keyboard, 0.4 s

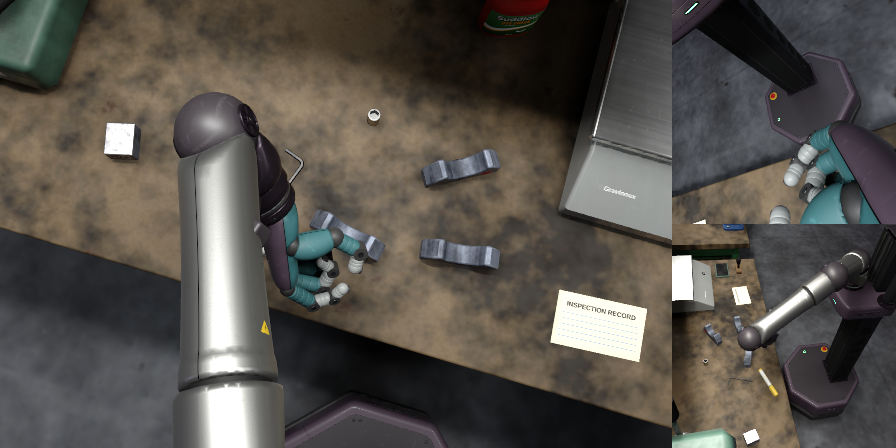R 28 688 25, 89 42 -20, -43 59 -69, 9, tips 18 30 106, 18 64 108, 6 43 74, -10 40 66, -22 39 59. Camera 864, 1 99 13, 100 -1 0

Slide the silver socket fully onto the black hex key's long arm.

> a10 f26 w33 i7 e13 j8 middle 0 0 2
